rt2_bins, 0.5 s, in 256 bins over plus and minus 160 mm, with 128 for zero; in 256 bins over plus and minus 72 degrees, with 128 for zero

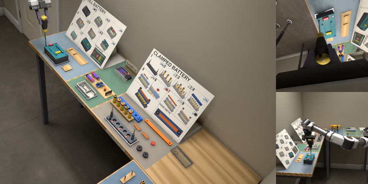R 783 78 221, -4 -43 -90, 100 -7 -1, 32. Base. Camera 144 -1223 1111, 56 46 -69, 74 -65 17

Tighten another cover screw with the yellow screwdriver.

0 128 128 127 128 128 91 254 128 128 128
